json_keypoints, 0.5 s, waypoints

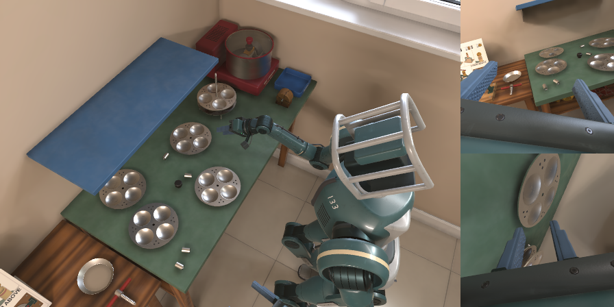R 562 -342 92, 86 -6 -51, 48 45 75, 37. L 312 345 244, 90 -43 -7, -41 -80 -44, 110. Base. Camera 286 592 1242, 15 -58 -80, -97 -25 0
{"right": {"points": [458.5, -334.9, 152.6, 547.9, -354.9, 70.0, 575.2, -329.4, 113.0]}, "left": {"points": [203.8, 396.8, 252.4, 285.1, 293.5, 215.9, 338.8, 397.4, 272.5]}, "base": [0.0, 0.0, 0.000]}

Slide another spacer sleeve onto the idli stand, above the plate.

{"right": {"points": [533.6, -222.4, 174.8, 594.5, -234.1, 67.4, 609.5, -177.6, 87.6]}, "left": {"points": [203.9, 396.8, 252.5, 285.1, 293.5, 215.9, 338.9, 397.4, 272.5]}, "base": [-0.2, -0.1, 0.000]}
